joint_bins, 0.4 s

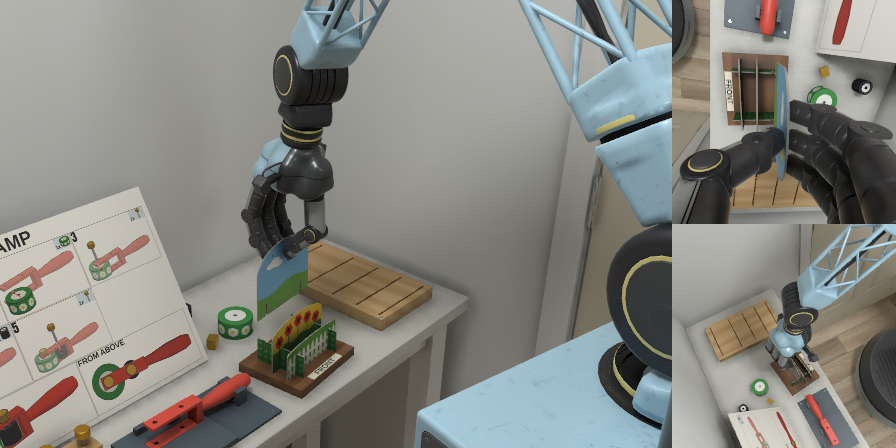R joints -1 35 -2 110 9 27 -29, 725 9 210, 15 5 -99, 93 35 15, 0, tips 0 -10 175, 30 9 177, 0 9 178, -30 9 178. Torso joints 610. Camera -268 657 812, 72 -54 -43, -59 -81 3

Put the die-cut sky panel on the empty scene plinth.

130 137 130 127 129 121 126 0 128 128 128 128 128 128 128 127 127 128 127 127 128
